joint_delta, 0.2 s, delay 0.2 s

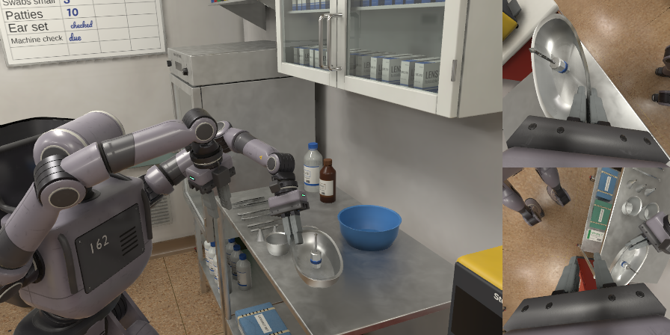R joints 141 -8 -123 48 -19 91 -111, 440 53 1144, 0 23 -97, 36 91 21, 29. L joints -49 135 50 88 -46 51 -69, 555 223 996, 36 -46 -81, -92 -3 -39, 9. Torso joints 274. Camera 937 -738 1558, -43 84 -33, 90 44 -6

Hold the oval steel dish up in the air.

R406517501505463362598500 L526411514559515571392496
